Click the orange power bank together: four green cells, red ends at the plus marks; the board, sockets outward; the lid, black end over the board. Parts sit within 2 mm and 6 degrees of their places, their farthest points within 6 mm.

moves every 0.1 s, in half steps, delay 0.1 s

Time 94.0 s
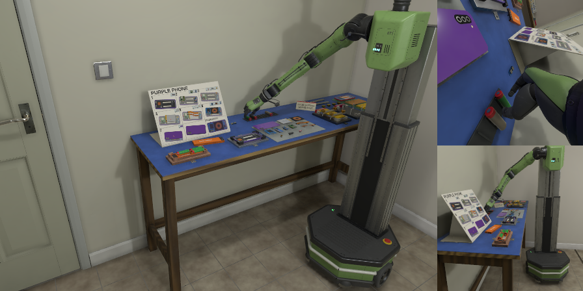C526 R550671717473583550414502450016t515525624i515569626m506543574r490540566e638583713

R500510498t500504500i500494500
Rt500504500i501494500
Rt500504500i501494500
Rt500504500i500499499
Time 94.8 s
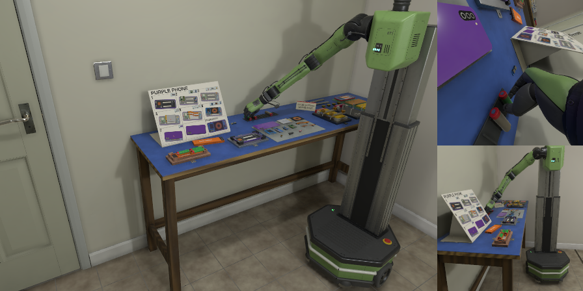C526 R549674717473582550414502450005t515533625i516562626m506543574r490540566e638585711

Rm500500497
Rt501511497i502486496m500500497r500500497
Rm500500497r500500497
Rm500500497
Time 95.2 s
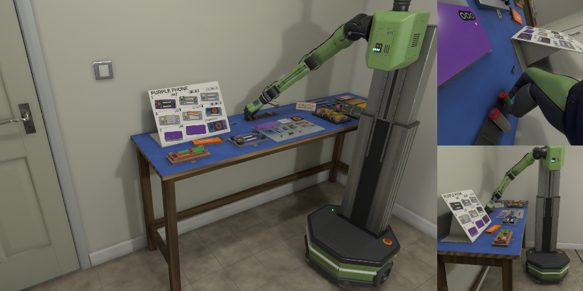C526 R549674717473582550414502450005t515532624i516560626m506544570r490540562e638585711

Rm500500497r500500497
R502498502
R501486504m500500497r500501497
R499470504
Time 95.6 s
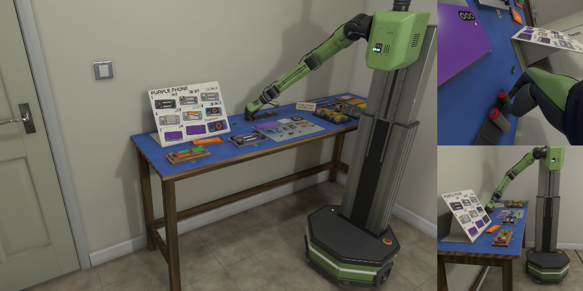C526 R549673717473582550414502450005t515532624i516559626m506544567r490540559e638585711

R498450502500502500500t501510497i502490497m500500497r500501498
R500440502500504498500t500507498i501493498m500501498r500501499
R500444500500510498500t500506498i501495498m500501499r500501500
R500456500500516500500t501507498i501493498m500500501
